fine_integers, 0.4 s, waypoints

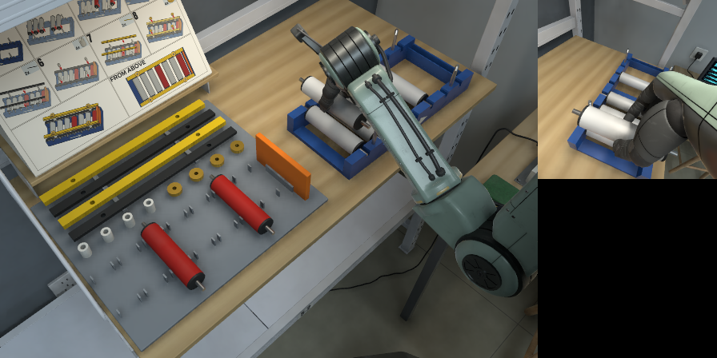R 513 166 151, 23 26 -94, 58 -81 -8, 17, tips 20 31 148, 20 82 150, 8 54 76, -14 52 67. Base. Camera -195 378 855, 60 -7 -80, -12 -99 -1
51278,16618,15111,-27903,-8719,-4550,1749,1969,3148,14819,1996,8187,14986,803,5427,7554,-1352,5176,6684,0,0,0

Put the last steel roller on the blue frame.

60236,4146,15237,-27941,-8581,-4578,247,2197,4948,14320,2256,6338,14490,806,5381,7590,-1350,5180,6677,-2,-2,1
